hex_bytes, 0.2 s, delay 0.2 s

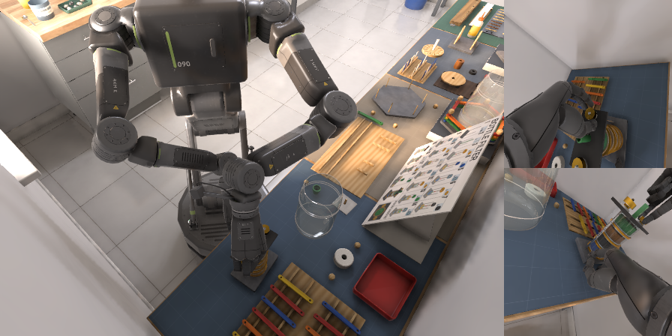R -36 883 433, 7 98 -19, 29 -20 -93, 0, tips 32 78 95, 29 110 122, 6 40 64, -10 37 59, -22 37 54. L -36 724 281, 1 100 0, -6 0 100, 26, tips 14 -26 124, 24 -66 125, 6 -68 125, -10 -43 56, -22 -42 51. Base. Camera 893, -1 79 61, 100 2 0

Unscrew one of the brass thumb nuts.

804801801800800800FFF8008008008008008008008008008008008008008008007FE7FB8037F07FCBF3B2B8108098008008008008007EF800800801815800807814800800800
